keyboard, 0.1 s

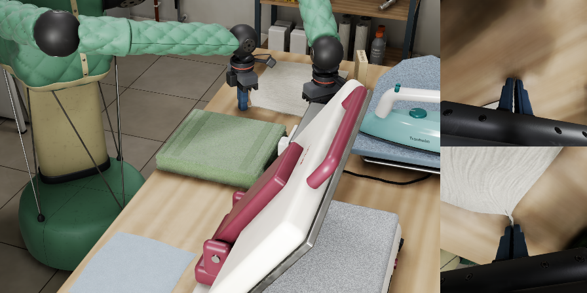R 45 945 1626, 0 100 -1, 40 -1 -92, 3. L 266 945 1535, 0 100 0, -91 0 -41, 5. Camera 957, -1 56 83, 100 2 0

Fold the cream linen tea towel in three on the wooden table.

R> a12 r6 s10 k2 q1 j1 x3 L> a13 r6 s8 k2 j1 x1
